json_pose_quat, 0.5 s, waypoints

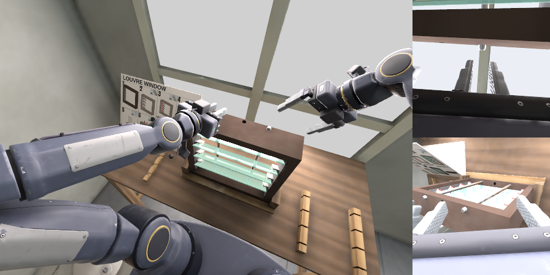R 476 -67 379, 11 54 -84, 10 -84 -53, 110. L 423 153 382, 91 -24 -35, 26 97 1, 24. Base. Camera 41 30 751, 57 24 -78, 39 -92 0
{"right": {"position": [0.476, -0.067, 0.379], "rotation": [0.278, -0.958, -0.033, -0.065], "gripper": 0.110}, "left": {"position": [0.423, 0.153, 0.382], "rotation": [0.567, 0.111, 0.813, -0.072], "gripper": 0.024}, "base": [0.000, 0.000, 0.000]}

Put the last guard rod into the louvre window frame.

{"right": {"position": [0.477, -0.066, 0.447]}, "left": {"position": [0.419, 0.154, 0.458], "rotation": [0.566, 0.111, 0.814, -0.072]}}
